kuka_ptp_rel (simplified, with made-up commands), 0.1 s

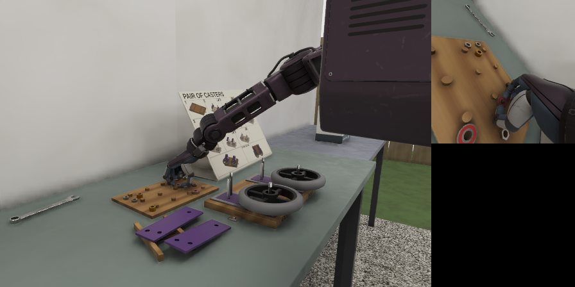R joints 79 20 -119 66 68 -22 37, 606 -46 6, 0 0 -100, 85 52 0, 8, tips 15 24 90, 15 53 91, 5 37 58, -9 34 52, -18 33 47. Torso joints 708. Base. Camera -80 389 307, 75 -63 -21, -64 -77 1

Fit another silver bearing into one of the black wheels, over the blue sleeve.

PTP_REL {A1 0.05, A2 0.00, A3 -0.01, A4 0.01, A5 0.08, A6 -0.03, A7 -0.06}
GRIP(0.0)
SET_little({little_x 0.0, little_y 0.0, little_z -1.0})
